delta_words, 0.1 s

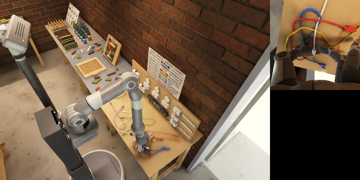R 80 1415 646, 20 98 -6, 42 -3 91, 24, tips 0 -24 157, 30 122 159, 0 22 160, -30 125 157. Base. Camera 2280, 0 74 67, 100 0 0

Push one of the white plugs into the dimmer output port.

R down 14 tipaway 0 open 1t500500500i500503497m500501500r500500501 B500500500
